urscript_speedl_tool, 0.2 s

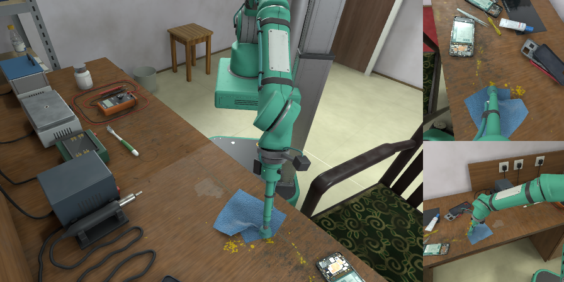R 143 616 344, -1 90 -43, -83 -25 -50, 40. Camera 609, 1 66 75, 100 -2 0

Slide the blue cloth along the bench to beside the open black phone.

speedl(in_tool([0.024, 0.011, -0.048, 0.00, 0.00, 0.00]), a=5)
rq_move(0)
